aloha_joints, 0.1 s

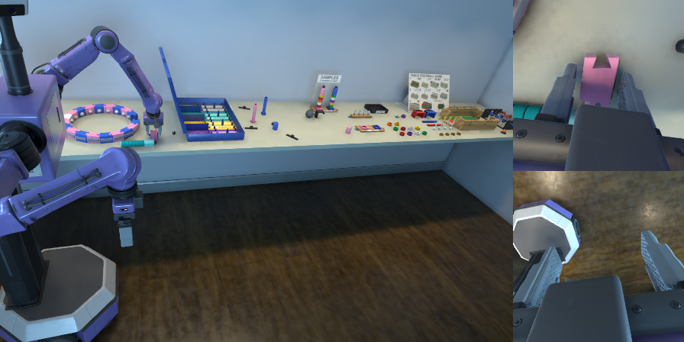R joints 103 103 96 117 43 139 142, 350 -482 250, 0 0 -100, 0 -100 0, 94. L joints 133 14 -9 103 -35 -33 116, 480 420 44, 2 30 -96, 100 -8 0, 49. Torso joints 689. Base. Camera 387 -1194 937, 33 76 -56, 94 -31 14
[2.319, 0.248, -0.152, 1.804, -0.610, -0.578, 2.030, 0.53, 1.806, 1.790, 1.674, 2.036, 0.753, 2.422, 2.477, 1.00, 0.689, 0.000, 0.000, 0.000]

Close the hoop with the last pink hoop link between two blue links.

[2.368, 0.580, -0.062, 1.723, -0.512, -0.737, 1.803, 0.53, 1.806, 1.790, 1.673, 2.035, 0.752, 2.421, 2.477, 1.00, 0.689, 0.000, 0.000, 0.000]
